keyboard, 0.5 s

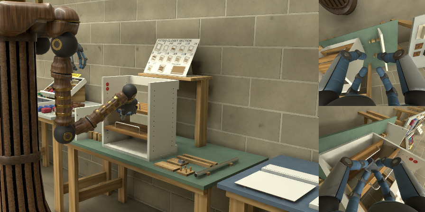R -207 415 2217, -17 57 80, 18 -78 60, 33, tips 0 -29 178, 30 0 178, 0 24 179, -19 0 178. L -579 167 2620, 17 98 11, -96 14 24, 50, tips 0 35 178, 35 0 179, 0 -35 178, -35 0 178. Base. Camera 726, 0 16 99, 100 -2 0

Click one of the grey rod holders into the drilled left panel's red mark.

R> a68 r68 w84 i9 q11 l1 x15 middle 1 -1 -1
